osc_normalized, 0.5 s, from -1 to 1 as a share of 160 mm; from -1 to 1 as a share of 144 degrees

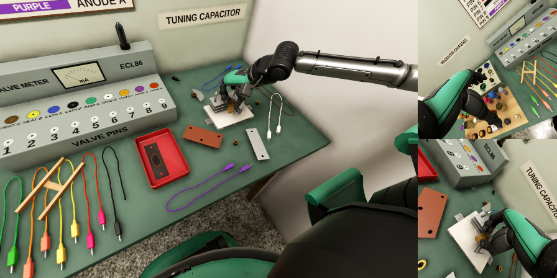R 473 -327 869, 5 -10 -99, 94 34 1, 21, tips 15 28 124, 24 62 125, 6 67 126, -10 41 59, -22 41 53. L 320 378 1071, 0 0 -100, -100 0 0, 96, tips 15 12 123, 21 -106 124, 4 -106 125, -13 -107 122, -28 -104 102. Base. Head -28 47. Camera 133 -37 1261, 49 -32 -81, -46 -89 7

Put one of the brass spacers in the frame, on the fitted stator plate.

[-0.001, -0.001, 0.147, 0.000, 0.000, 0.000, 0.53, 0.000, 0.000, 0.000, -0.001, 0.006, -0.001, 0.000, -0.007, -0.003, 0.001, -0.002, 0.020, 0.000, -0.004, 0.017, 0.000, 0.000, 0.000, 0.000, 0.000, 0.000, -1.00, 0.000, 0.000, 0.000, 0.000, 0.000, 0.000, 0.000, 0.000, 0.000, 0.000, 0.000, 0.000, 0.000, 0.000, 0.000, 0.000, 0.000, 0.000, 0.000, 0.000]
